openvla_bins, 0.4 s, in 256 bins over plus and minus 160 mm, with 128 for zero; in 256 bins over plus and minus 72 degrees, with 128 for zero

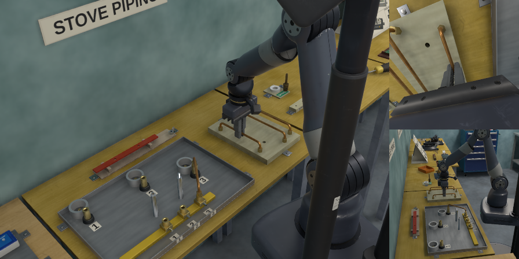R 142 11 1335, 5 81 59, -72 44 -54, 5. Base. Camera 842, -5 -81 -59

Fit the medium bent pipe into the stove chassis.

126 110 114 128 128 128 1 128 128 128
